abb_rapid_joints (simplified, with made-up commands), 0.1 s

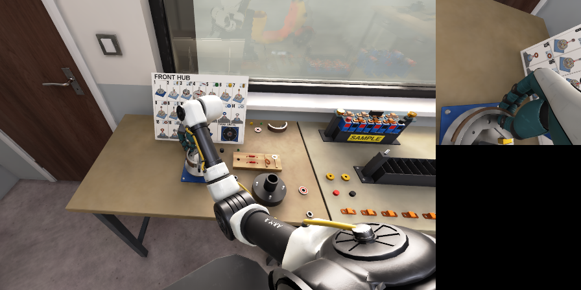R joints 35 -1 88 15 -96 -19, 565 -170 102, -15 2 -99, 89 45 -12, 4, tips 14 35 124, 21 54 126, 6 55 125, -10 43 56, -22 42 51. Torso joints 400. Base. Head -27 46. Camera 70 -40 653, 61 -31 -73, -45 -89 0
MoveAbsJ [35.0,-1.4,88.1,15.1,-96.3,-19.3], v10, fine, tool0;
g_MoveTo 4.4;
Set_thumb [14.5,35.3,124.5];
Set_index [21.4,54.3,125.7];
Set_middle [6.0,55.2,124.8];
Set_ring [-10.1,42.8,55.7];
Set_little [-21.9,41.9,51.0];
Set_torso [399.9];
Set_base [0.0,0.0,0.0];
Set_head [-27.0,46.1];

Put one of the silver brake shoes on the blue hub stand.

MoveAbsJ [35.1,-1.4,88.0,15.1,-96.4,-19.3], v10, fine, tool0;
g_MoveTo 0.0;
Set_thumb [18.8,55.8,116.8];
Set_index [19.8,39.2,119.0];
Set_middle [5.9,49.2,122.8];
Set_ring [-10.2,43.0,55.3];
Set_little [-21.5,41.9,51.2];
Set_base [0.0,0.1,0.0];
